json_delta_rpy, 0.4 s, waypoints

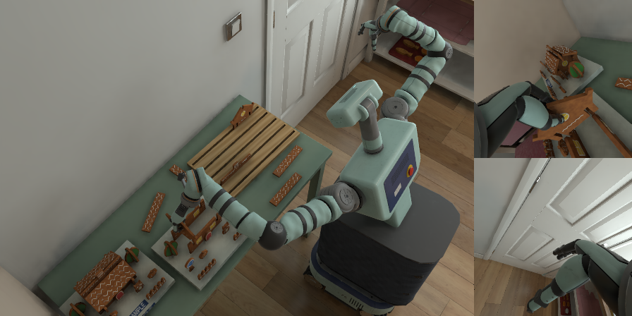R 379 -410 295, 0 0 -100, 87 -50 0, 81, tips 13 -10 103, 18 89 104, 3 90 105. L 532 597 170, 3 0 -100, -3 -100 0, 4, tips 13 -31 105, 18 -46 105, 3 -48 105. Base. Camera -87 1036 1647, 35 -43 -83, -81 -58 -4

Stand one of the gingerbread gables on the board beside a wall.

{"right": {"position": {"x": 0.1, "y": -0.8, "z": -0.3}, "rotation": {"roll": 0.1, "pitch": 0.0, "yaw": 0.0}}, "left": {"position": {"x": -0.2, "y": 0.3, "z": -27.6}, "rotation": {"roll": -0.1, "pitch": 0.0, "yaw": 0.1}, "grip": 0.00, "thumb": {"thumb_x": 0.9, "thumb_y": -10.1, "thumb_z": -2.8}, "index": {"index_x": -1.4, "index_y": 6.6, "index_z": -2.1}, "middle": {"middle_x": 0.2, "middle_y": 3.7, "middle_z": -1.7}}, "base": {"forward": 0.2, "left": -0.1, "turn_left": -0.1}}
